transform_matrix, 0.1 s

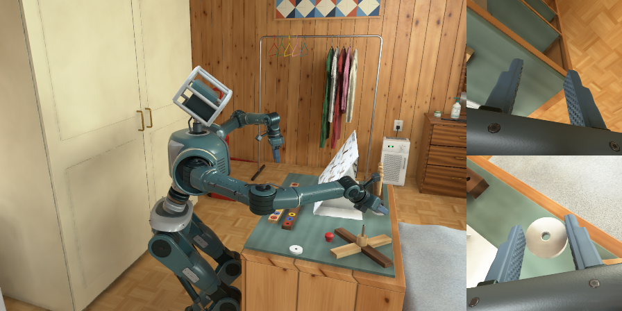R 724 -249 944, 70 42 -58, 51 -86 -1, 42. L 387 271 959, 14 5 -99, -16 99 2, 44. Base. Camera 245 -1464 1544, -4 95 -31, 100 4 -1
right matrix: 0.499 0.513 0.698 0.724 0.292 -0.858 0.422 -0.249 0.816 -0.006 -0.578 0.944; gripper: 0.042
left matrix: -0.977 -0.163 0.138 0.387 -0.158 0.986 0.047 0.271 -0.144 0.024 -0.989 0.959; gripper: 0.044
base: 0.000 0.000 0.000

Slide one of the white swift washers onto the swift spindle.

right matrix: 0.481 0.562 0.673 0.699 0.321 -0.827 0.461 -0.288 0.816 -0.006 -0.578 0.968; gripper: 0.032
left matrix: -0.977 -0.163 0.138 0.387 -0.158 0.986 0.047 0.272 -0.144 0.024 -0.989 0.959
